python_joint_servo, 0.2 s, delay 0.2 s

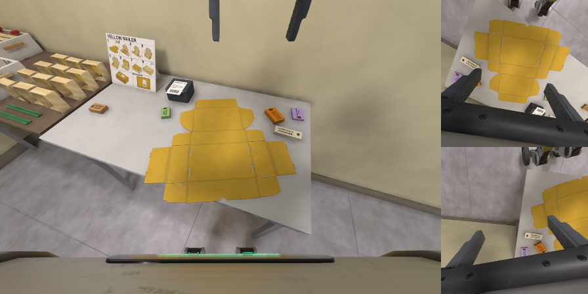R joints 25 114 2 119 -56 102 -152, 271 -378 413, 0 0 -100, 0 100 0, 110. L joints 128 1 -97 70 -52 98 -111, 400 -54 455, 0 0 -100, 0 100 0, 110. Torso joints 457. Base. Head 0 54. Camera 113 0 540, 58 0 -81, 0 -100 0
right.servo_j([0.438, 1.994, 0.028, 2.079, -0.983, 1.782, -2.659])
right.gripper.move(0.110)
left.servo_j([2.236, 0.012, -1.687, 1.217, -0.910, 1.706, -1.929])
left.gripper.move(0.110)
torso.move(0.457)
base.move(0.000, 0.000, 0.000)
head.move(-0.002, 0.948)

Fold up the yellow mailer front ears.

right.servo_j([0.441, 1.993, 0.027, 2.080, -0.983, 1.783, -2.659])
left.servo_j([2.237, 0.010, -1.686, 1.219, -0.909, 1.705, -1.926])
base.move(0.006, 0.000, 0.025)
